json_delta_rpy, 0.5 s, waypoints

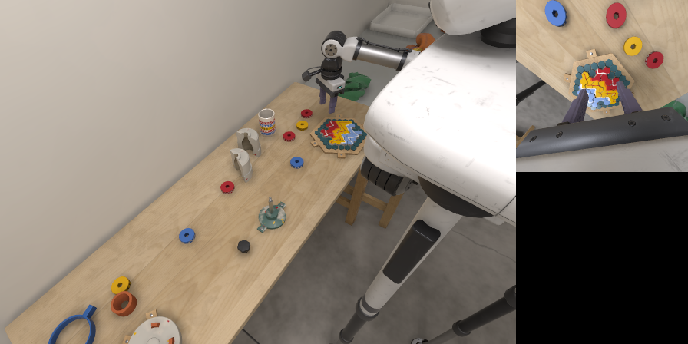R 599 -259 1021, 0 0 -100, 93 -37 0, 52. Base. Camera 107 476 1662, 52 -40 -75, -68 -72 -9

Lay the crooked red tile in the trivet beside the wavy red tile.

{"arm": {"position": {"x": 0.2, "y": 0.0, "z": 16.6}, "rotation": {"roll": 0.1, "pitch": 0.0, "yaw": 0.0}}}
